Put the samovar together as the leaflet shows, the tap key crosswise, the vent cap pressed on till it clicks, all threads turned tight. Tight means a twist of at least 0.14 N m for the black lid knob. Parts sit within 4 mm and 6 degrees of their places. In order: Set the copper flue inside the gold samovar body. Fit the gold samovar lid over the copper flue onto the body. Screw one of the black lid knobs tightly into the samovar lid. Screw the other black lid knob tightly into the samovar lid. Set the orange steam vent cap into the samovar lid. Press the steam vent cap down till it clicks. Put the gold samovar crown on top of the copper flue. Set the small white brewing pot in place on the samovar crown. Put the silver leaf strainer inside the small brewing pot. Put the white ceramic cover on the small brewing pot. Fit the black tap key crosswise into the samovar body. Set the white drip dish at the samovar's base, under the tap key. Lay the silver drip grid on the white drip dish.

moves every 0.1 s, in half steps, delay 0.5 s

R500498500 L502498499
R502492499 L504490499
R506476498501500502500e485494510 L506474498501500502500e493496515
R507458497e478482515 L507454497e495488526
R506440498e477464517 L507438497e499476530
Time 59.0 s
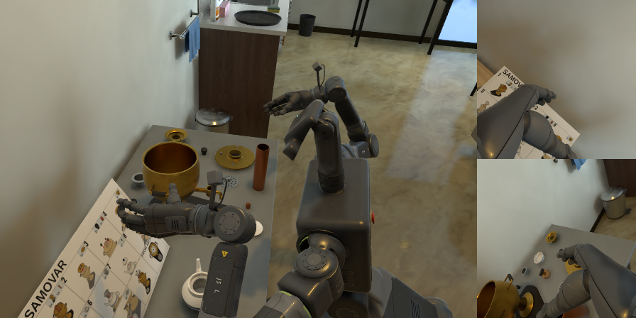C536 R539653535421537451461532586096t515488623i521606624m504606625r487607622l472604602e633691541 L456634395447524581584500555096t515512623i521394624m504394625r487393622l472396602e497677313

R503436497500500500500e477450517 L506436498e497468531
R501438497e480448516 L499440498500500500500e499468530
R497448499e486454509 L496450500e503472525
R496454500e490458506 L496456500e507476523
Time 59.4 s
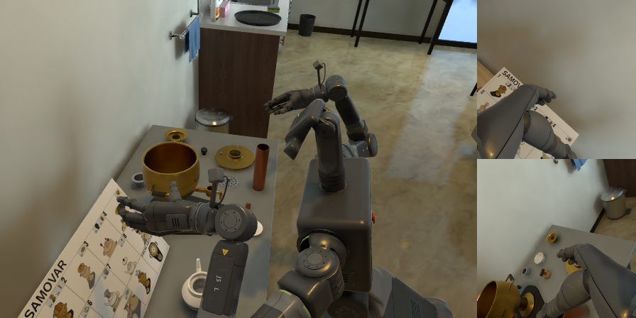C536 R539648535421536451461531587096t515488623i521606624m504606625r487607622l472604602e630690542 L457630395447523581584501555096t515512623i521394624m504394625r487393622l472396602e496676316

R496456501e487460505 L496460500e506480528
R496466501499500498500e485470501 L494468500499500498500e506488532
R496482500e484484498 L493486503e504504533
R496496500e487498499 Le501510525
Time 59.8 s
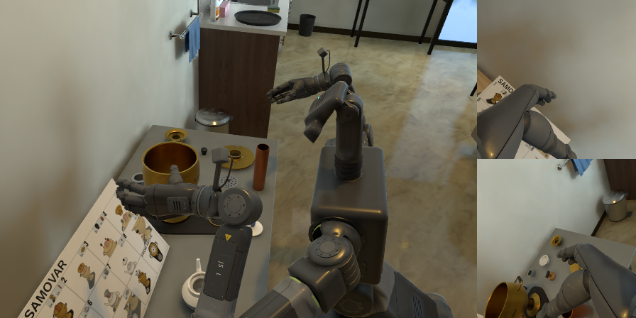C536 R540637535421536451461531586096t515488623i521606624m504606625r487607622l472604602e627681545 L457618395447523581584501554096t515512623i521394624m504394625r487393622l472396602e496670321

Re491504499
hold
hold
hold
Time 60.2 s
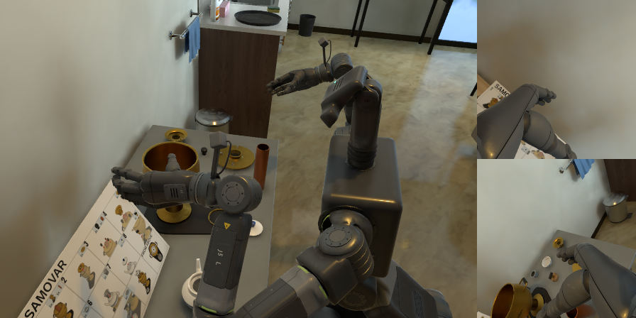C536 R539631535421536451461532586096t515488623i521606624m504606625r487607622l472604602e624675546 L456612395447524582584501554096t515512623i521394624m504394625r487393622l472396602e497667327

L501498497 B499501501
B492508507
B481519517
B469530527
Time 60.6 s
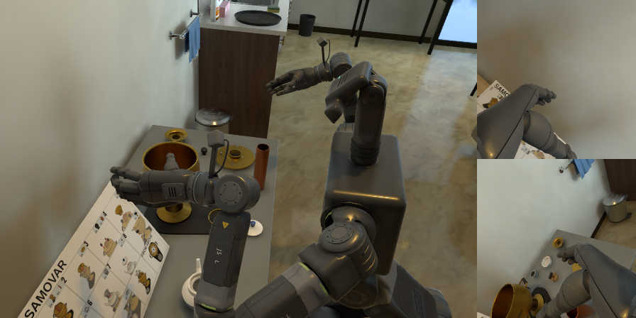C536 R539631535421536451461532586096t515488623i521606624m504606625r487607622l472604602e623675546 L456613395447524581584501554096t515512623i521394624m504394625r487393622l472396602e497669328

B461537533
B458540536
B462536533
B469529527
B481518517
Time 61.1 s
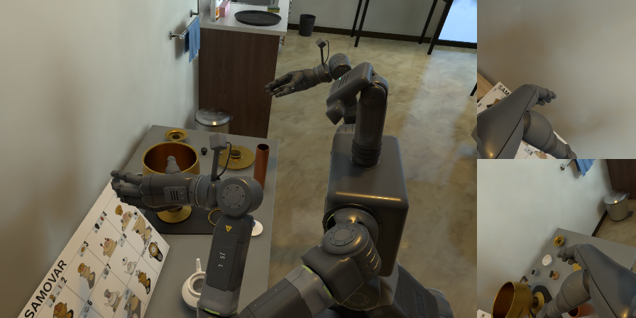C536 R538632529423536448458533585096t515488623i521606624m504606625r487607622l472604602e622675539 L459613387445524580582501557096t515512623i521394624m504394625r487393622l472396602e506669316

hold
hold
hold
hold
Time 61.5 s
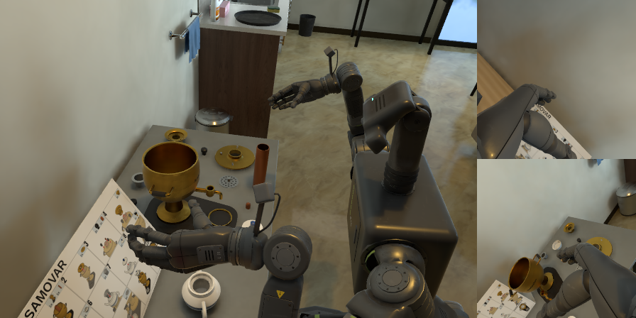C536 R541630502428536441450531581096t515488623i521606624m504606625r487607622l472604602e623675523 L477613352437523574576501565096t515512623i521394624m504394625r487393622l472396602e527669290

hold
hold
hold
hold
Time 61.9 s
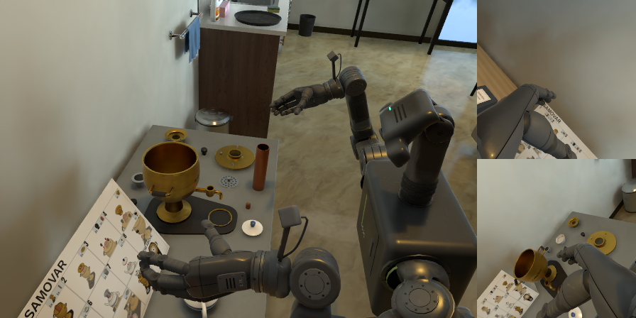C536 R540631499429536440449532580096t515488623i521606624m504606625r487607622l472604602e623675521 L479613348436524573575501566096t515512623i521394624m504394625r487393622l472396602e530669287

hold
R504522520508496498500t500504501i500497501m500496500r500496500l500497502
R507546539516492498500t500509501i500491501m500491500r500491500l500493504
R507570560522488499500t500511501i500489501m500488500r500488500l500491504
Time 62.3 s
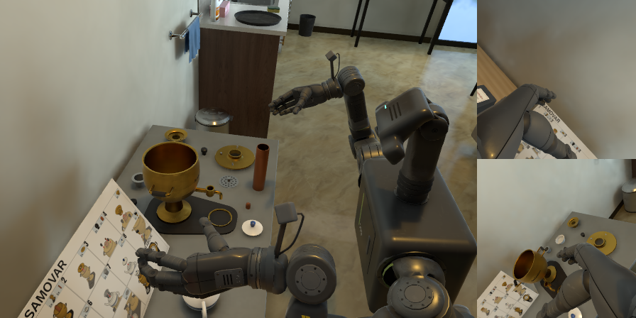C536 R541631498429536440449532580096t515488623i521606624m504606625r487607622l472604602e623675521 L479613347436524573575501566096t515512623i521394624m504394625r487393622l472396602e530668287

R504582565524486499500t500511500i500488500m500488500r500488500l501491504
R503590567526486498500t500512501i500496501m500498500r500495500l501496502
R500594566528486498500t500501500i500499500m500499500l500497501
R500594564529486500500t500507500i500497500m500498500r500499500
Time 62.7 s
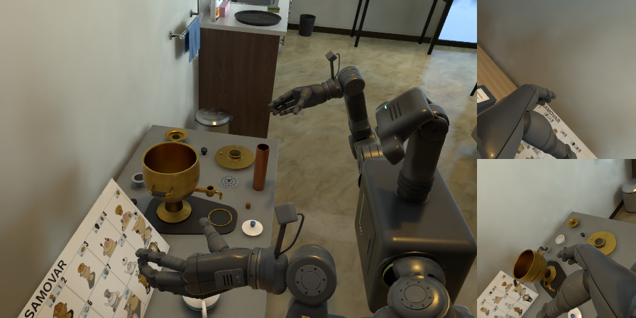C536 R541633500430538440448530580096t515490624i521604625m504604625r488604622l472603603e624679519 L479613347436524573575501566096t515512623i521394624m504394625r487393622l472396602e530668287

R497594560529486500500t501520499i500488500m500492500r500498500
R495592552527488500500t500499500i500499500m500497500
R493580541525490501500
R493552522516494500500
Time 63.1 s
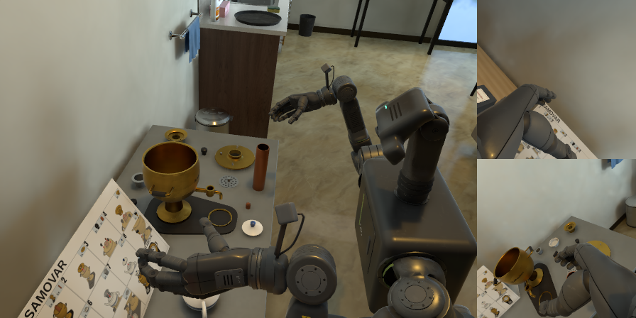C536 R542650513436548440441518578074t515504625i521592626m504594625r488592622l472594607e628691509 L479613348436524573575501566096t515512623i521394624m504394625r487393622l472396602e530668287

R496520509
hold
hold
R500498498
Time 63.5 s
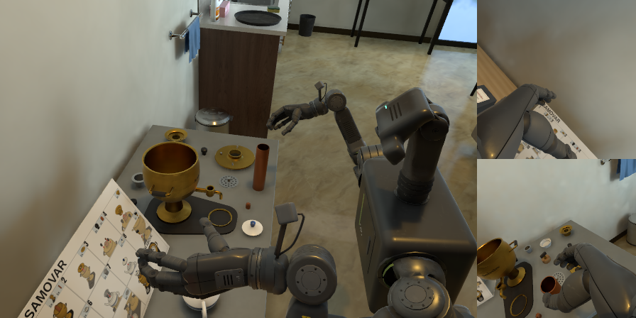C536 R542668524441558444434504575061t515512625i521587626m504589625r488591622l473589609e630699502 L479613348436524573575501566096t515512623i521394624m504394625r487393622l472396602e530668287

hold
R500498498
R499496496
hold
hold
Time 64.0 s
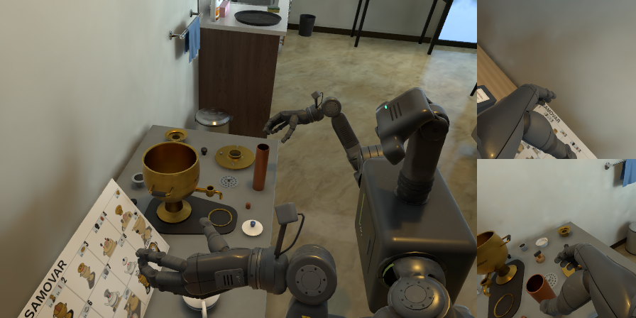C536 R541673526442561446432500574072t515503625i521590626m504590625r488591622l473589609e630700501 L479613348436524573575501566096t515512623i521394624m504394625r487393622l472396602e530668287

hold
R486514485
R471532470
R462542459
R463538463
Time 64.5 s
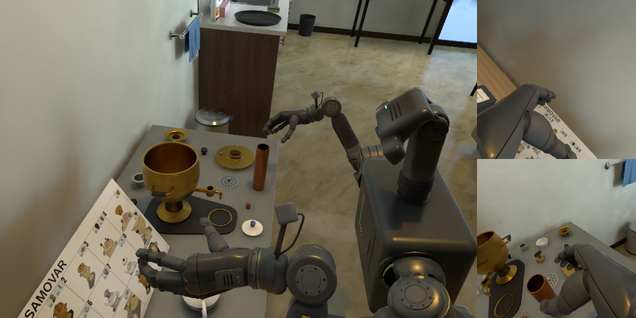C536 R541673526442561446432500574072t515503625i521590626m504590625r488591622l473589609e630700501 L479613348436524573575501566096t515512623i521394624m504394625r487393622l472396602e530668287

R468530468
R474526475t500501500m500497500r500497500l500499500
R480518482t500503500i500497500m500495500r500495500l500498500
R487512487m500495500r500495500
R492506493t500503500l499502499
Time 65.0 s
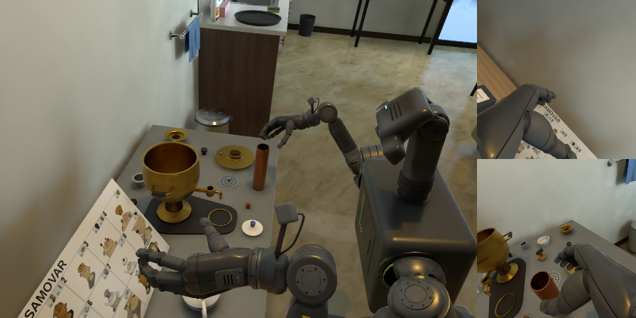C536 R536679521442561446432500573072t515503625i521590626m504590625r488591622l473589609e630703497 L479613348436524573575501566096t515512623i521394624m504394625r487393622l472396602e530668287

Rt500503500i500497500r500498500
Rt500503500m500499500
Rt500503500i500497500m500496500r500497500l499507498
Rt500504500i500497500m500495500r500495500
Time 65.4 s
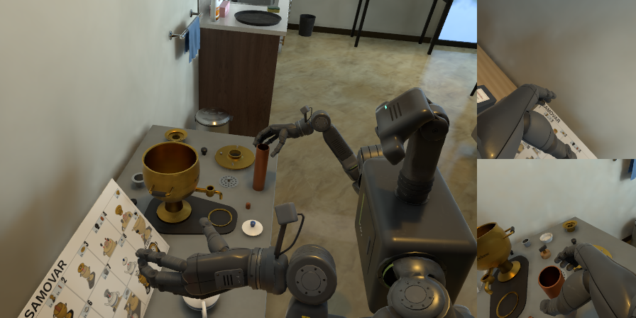C536 R531683516442561446432500573068t515505625i521589626m504587625r488587622l474584611e629705495 L479613347436524573575501566096t515512623i521394624m504394625r487393622l472396602e530668287

Ri500497500m500495500r500495500
Rt500504500i500496500m500495500r500495500
Rt500504500i500496500m500495500r500495500
Rt500504500i500496500m500495500r500495500
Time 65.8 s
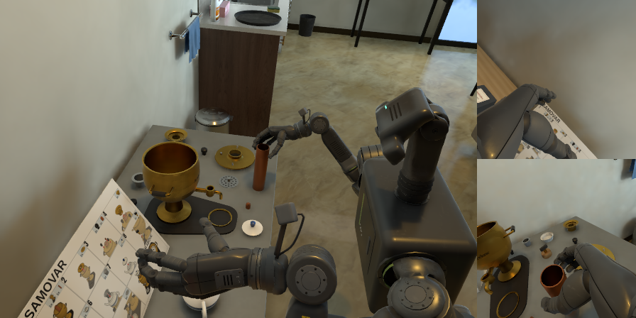C536 R530684516442561446432500574062t515508625i521585626m504584625r488584622l473584611e629705494 L479613348436524573575501566096t515512623i521394624m504394625r487393622l472396602e530668287

Rt500504500i500495500m500495500r500495500
Rt500504500i500494500m500495500r500495500
Rt500504500i500494500m500499500r500495500
Rt500499500i500493500r500495500
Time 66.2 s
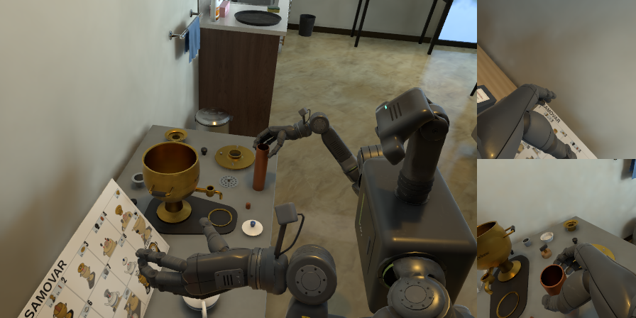C536 R530684516442561446432500574052t515513625i521581626m504577625r488578622l473588610e629705494 L479613347436524573575501566096t515512623i521394624m504394625r487393622l472396602e530668287

Ri500493499r500495500
Rt501513498m500495499r500497500
Rt502528494i500489497m500492498l500501500
Rt503539489i499485496m500490497r500495499
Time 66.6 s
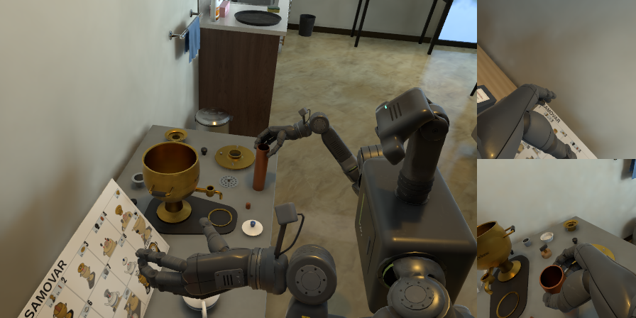C536 R530684516442561446432500574044t515515625i521575626m504574626r488572622l473588609e629705494 L479613348436524573575501566096t515512623i521394624m504394625r487393622l472396602e530668287

Rt503535490i499483495r500494498
Rt502535490i499481495m500488497
R500496498l500499500
R500488498
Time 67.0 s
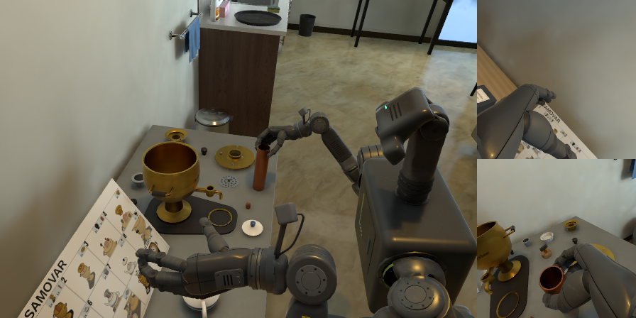C536 R530684516442561446432500574041t515516625i521572626m504573625r488569622l473589609e629705494 L479613348436524573575501566096t515512623i521394624m504394625r487393622l472396602e530668287

R500478498
R500460500t502535489l500499500
R500446500
R500432500
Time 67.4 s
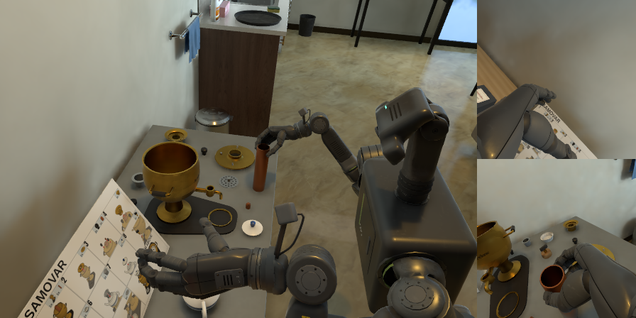C536 R530684516442561446432500574040t516518625i521572626m503573625r487568621l473589609e629705494 L479613347436524573575501566096t515512623i521394624m504394625r487393622l472396602e530668287

R502430500
R502450498t501534489m501488496l500499500
R502476500
R500494498
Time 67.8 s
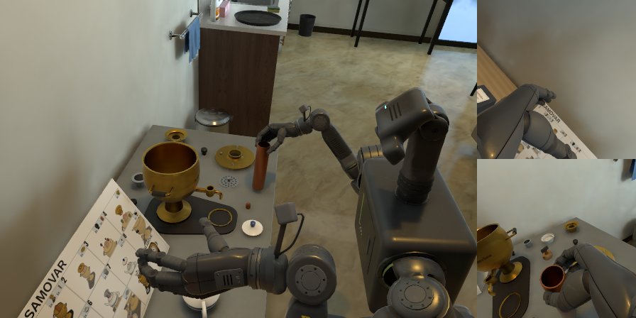C536 R530678516442561446432500574040t516518624i521572626m503573626r487568621l473587609e627703498 L479613348436524573575501566096t515512623i521394624m504394625r487393622l472396602e530668287

hold
hold
Re493506495
Re471520490
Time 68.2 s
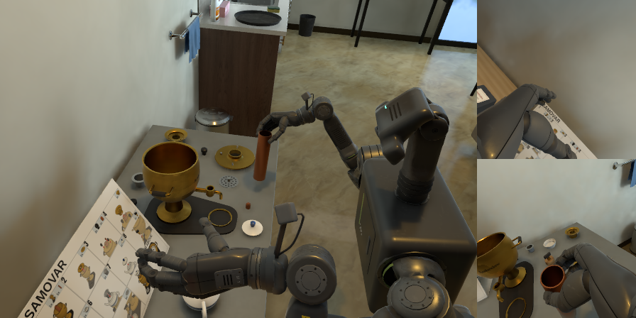C536 R531669516442561446432500574040t516518624i521572626m503573626r487568621l473586609e625698504 L479613348436524573575501566096t515512623i521394624m504394625r487393622l472396602e530668287

Re449532483
Re436538479
Re434534478
Re432530478
hold
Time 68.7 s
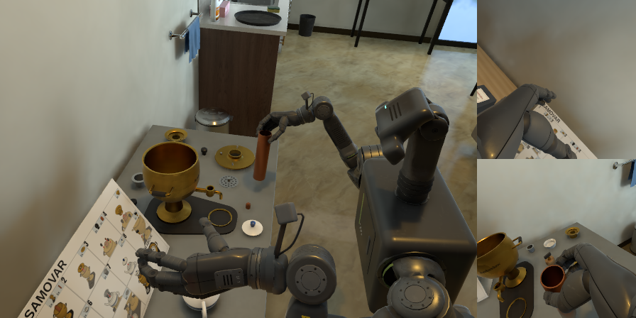C536 R530669516442561446432500574040t516518624i521572626m503573626r487568621l473586609e623699503 L479613348436524573575501566096t515512623i521394624m504394625r487393622l472396602e530668287

Re474508492
Rt500534490l500499500
hold
hold
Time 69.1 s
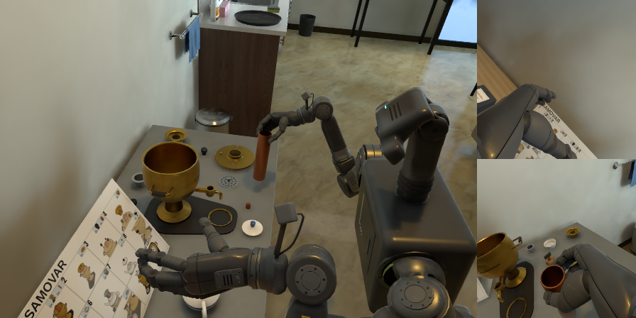C536 R530669516442561446432500574040t516518624i521572626m503573626r487568621l473586609e611706499 L479613348436524573575501566096t515512623i521394624m504394625r487393622l472396602e530668287

R484474485
R469452472500502500500
R452428459500504502500
R443422457500504500500
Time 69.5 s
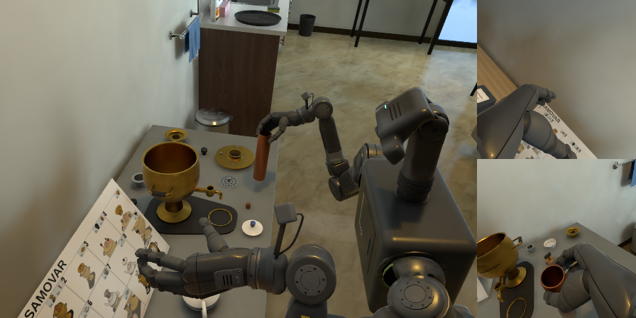C536 R530669516442561446432500574040t515518624i521572626m503573626r487568621l473585609e607707498 L479613348436524573575501566096t515512623i521394624m504394625r487393622l472396602e530668287

R435414457500506500500
R434414461500506500500
R431414466500508502500
R429414469500508502500
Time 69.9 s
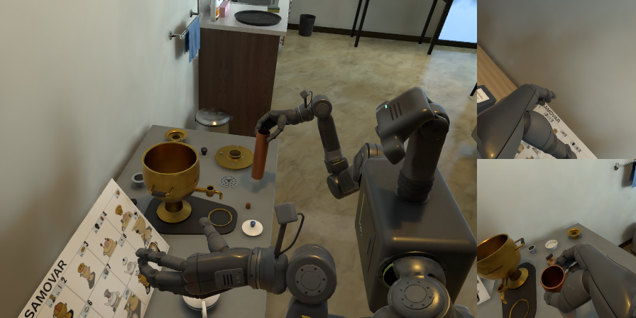C536 R527664513442561447433501574040t515518624i521572626m503573626r487568621l472585609e604703503 L479613348436524573575501566096t515512623i521394624m504394625r487393622l472396602e530668287

R426414471500508502500
R426416473500510502500e443394537
R423420476498510502500e424406519
R421422475498510502500e403426497
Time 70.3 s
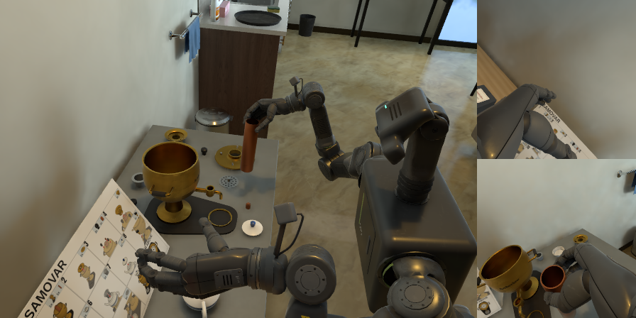C536 R514649505440561449435500576040t515518624i521572626m503573626r487568621l472585609e595687516 L479613348435524573575501566096t515512623i521394624m504394625r487393622l472396602e530668287

R416424474498510500500
R415426470500512502500
R412432464500512502500
R411440458500514502500
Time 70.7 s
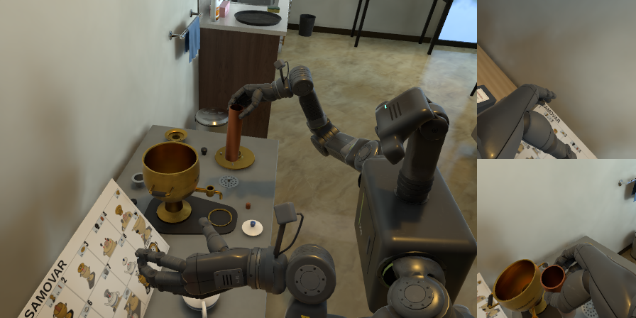C536 R500634500437562453440500580040t514518624i521572626m503573626r487568621l472585609e584667524 L479613348435524573575501566096t515512623i521394624m504394625r487393622l472396602e530668287

R409452451500514502500
R412466444500514502500
R421484440500514500500
R431496439500512500500
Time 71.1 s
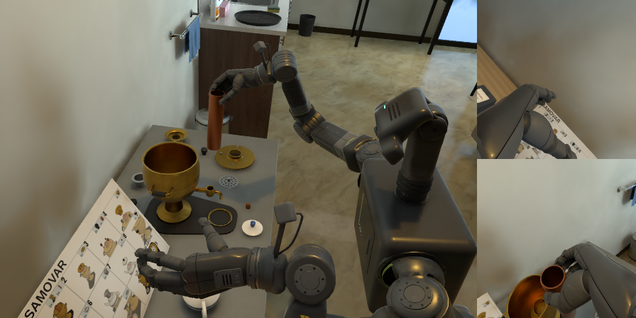C536 R484621496434561457446500584040t514518624i521572626m503573626r487568621l472585609e563656519 L479613348435524573575501566096t515512623i521394624m504394625r487393622l472396602e530668287

R447508444500512502500m501487495r501495499l500499500
R461512453500510502500
R479510470
R493502487
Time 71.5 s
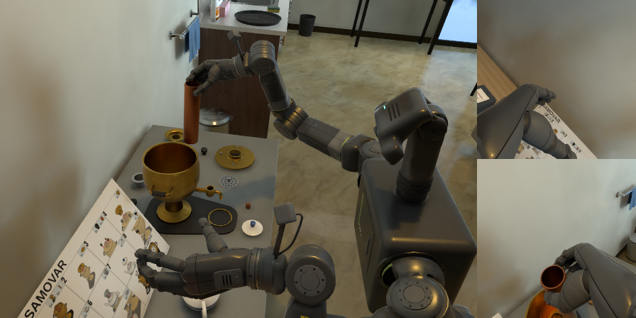C536 R466613487430561463454500589040t514518624i521572626m503573626r487568621l472585609e546648507 L479613347436524573575501566096t515512623i521394624m504394625r487393622l472396602e530668287

hold
hold
hold
hold
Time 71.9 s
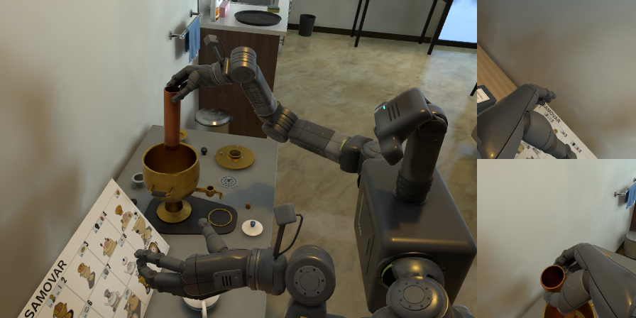C536 R456615477427561469460500592040t514518624i521572626m504573625r487568622l472584609e539647499 L479613347436524573575501566096t515512623i521394624m504394625r487393622l472396602e530668287

R504496501
R505496503
hold
hold
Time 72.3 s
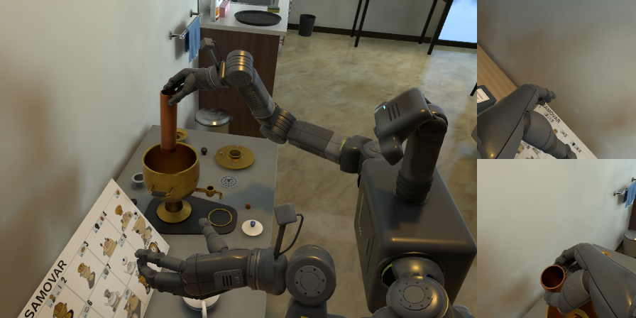C536 R455615477427561469461500592040t514518624i521572626m504573625r487568622l472584609e539647499 L479613347436524573575501566096t515512623i521394624m504394625r487393622l472396602e530668287

hold
R499524496502500498500
R496552493503500493500
R492574492504500489500e507534505
R492574492504500491500t503534490l500499500e510532506
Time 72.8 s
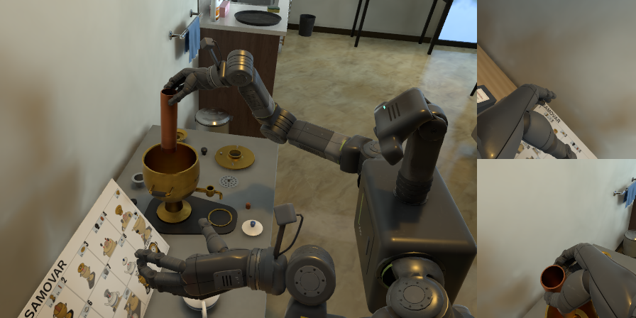C536 R456615477427561469461500592040t514518624i521572626m504573625r487568622l472584609e539647499 L479613347436524573575501566096t515512623i521394624m504394625r487393622l472396602e530668287

R495580495503500493500e517542511
R499586496e523554511
R502582500e525552513
R504570501
R504552501
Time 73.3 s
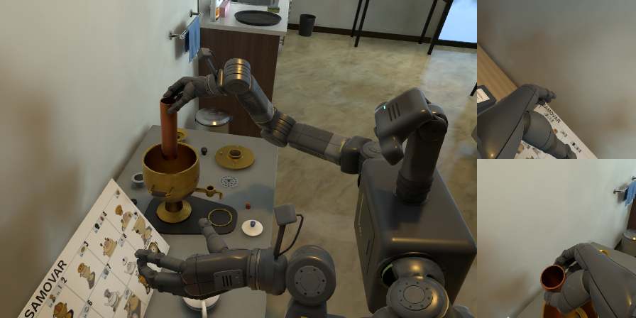C536 R454625476430565470461500592040t514518624i521572626m504573625r487568622l472584609e540653500 L479613347436524573575501566096t515512623i521394624m504394625r487393622l472396602e530668287

R502540500
R502528500
R502520500
R504514501
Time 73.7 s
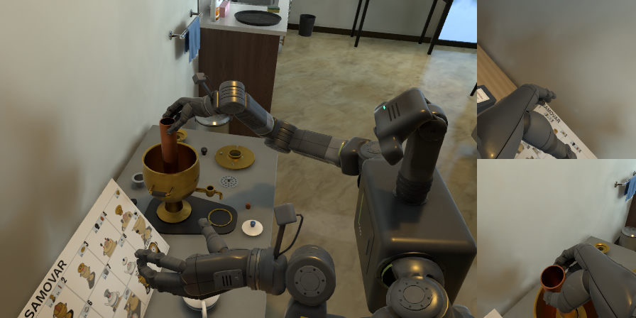C536 R454641475431567471461500592040t515518624i521572626m504573625r487568622l472583609e545662502 L479613347436524573575501566096t515512623i521394624m504394625r487393622l472396602e530668287

R504514501
R502508502
R502502500
hold
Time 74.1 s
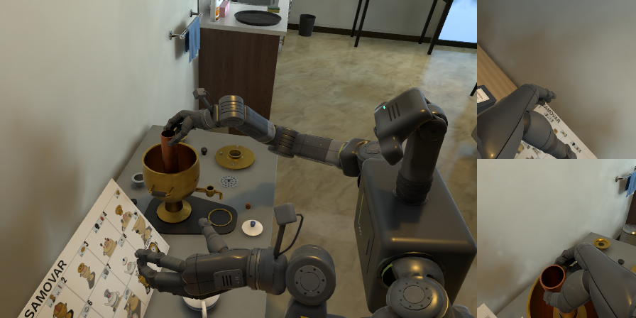C536 R454649475431567470461500592040t515518624i521572626m504573625r487568622l472583609e547666503 L479613347436524573575501566096t515512623i521394624m504394625r487393622l472396602e530668287

hold
hold
R498502502
R495508503
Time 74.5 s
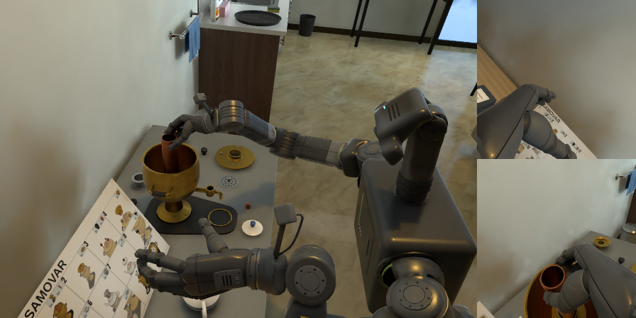C536 R454652475431567471461500592040t515518624i521572626m504573625r487568622l472583609e548668503 L479613347436524573575501566096t515512623i521394624m504394625r487393622l472396602e530668287

R495512503
R498512502
R502512502
R504510499
R504506499
R502502500t500526494i500486497m501490497r501496499l500499500
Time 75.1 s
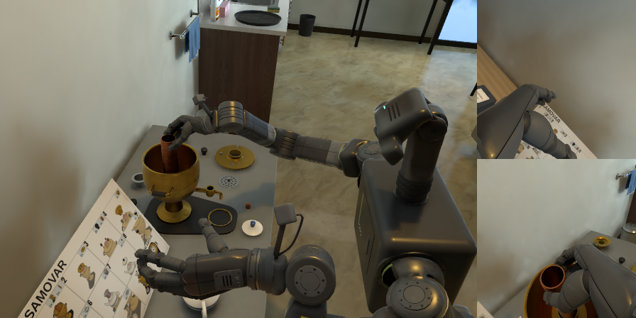C536 R453654476432567470460500592040t515518624i521572626m504573625r487568622l472583609e548669503 L479613347436524573575501566096t515512623i521394624m504394625r487393622l472396602e530668287

Rt500509499i500495499m500497499r500499500l500499500
Rt500499500i500501500m500501500r500501500l500501500
Rt500499500r500502500l500502500
Rt500499500i500502500m500502500r500503500l500503500
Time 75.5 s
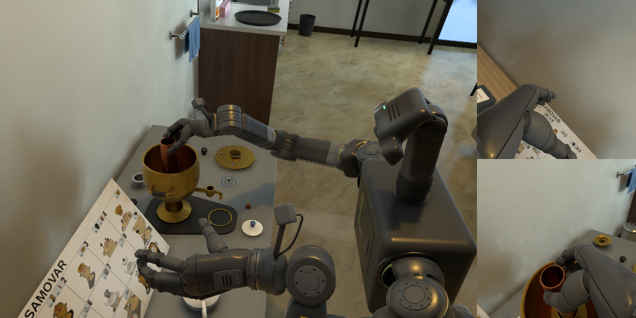C536 R453656476432567470461500592040t515518624i521572626m504573625r488568622l472583609e549670503 L479613347436524573575501566096t515512623i521394624m504394625r487393622l472396602e530668287

Rt500499500i500502500m500502500r500503500l500503500
Rt500496500i500506500m500506500r500507500l501503500
Rt500492500i500511500m500510500r500514500l501507499
Rt500490500i500513500m500512500r500515500l500509497
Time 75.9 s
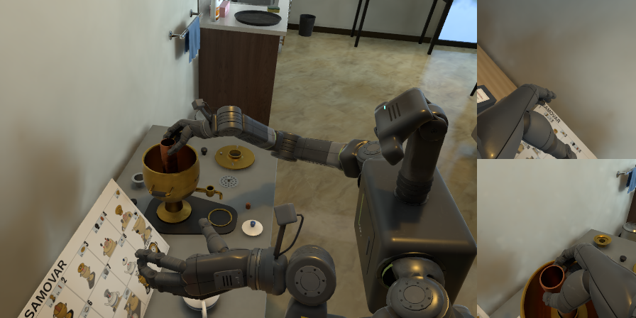C536 R453657476432567470461500592044t516515625i521574626m504574625r488569622l472583609e549670503 L479613347436524573575501566096t515512623i521394624m504394625r487393622l472396602e530668287

Rt500493500i500509500r500512500
Rt500497500
Rm500501500l500499501
R504496501l501497502
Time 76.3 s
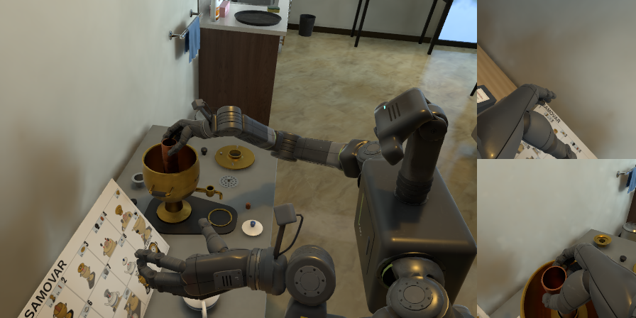C536 R453657476432567470461500592054t515511625i521580626m504580626r488577622l473588609e549670503 L479613347436524573575501566096t515512623i521394624m504394625r487393622l472396602e530668287

R511488504
R520478508l500497501
R534466513
R545456519e518478525
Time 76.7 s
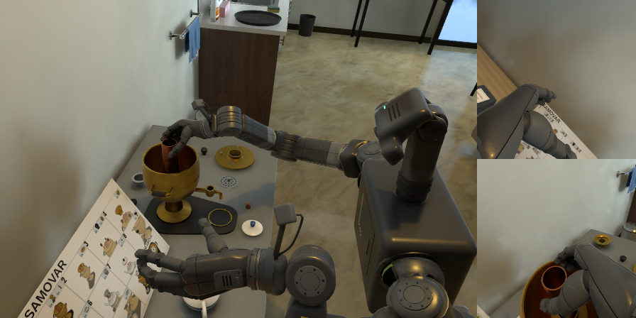C536 R453657476432567470461500592069t515505625i521588626m504588625r488588622l472595607e549670503 L479613347436524573575501566096t515512623i521394624m504394625r487393622l472396602e530668287

R557446524
R559442524
R542460515
hold
